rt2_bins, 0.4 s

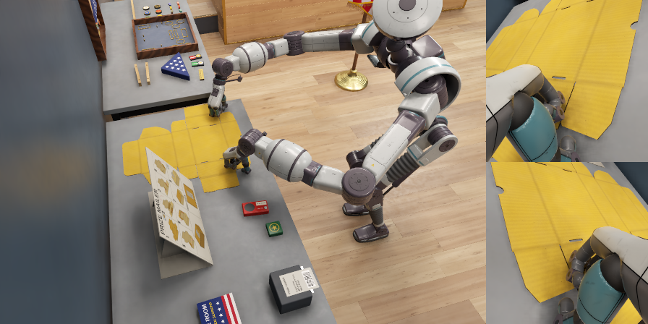R 864 -272 -7, -9 -10 -99, 64 76 -13, 5, tips 23 26 132, 30 48 98, 8 54 93. L 829 132 -7, -10 10 -99, -76 63 13, 6, tips 23 -26 132, 30 -51 81, 8 -54 93. Base. Camera 967 1317 1303, -9 -68 -72, -99 16 -2

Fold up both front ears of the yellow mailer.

0 128 128 127 128 128 128 246 128 128 128 128 127 122 128 128 128 128 128 127 128 128 128 240 128 128 128 128 127 127 128 128 128 128 128 128
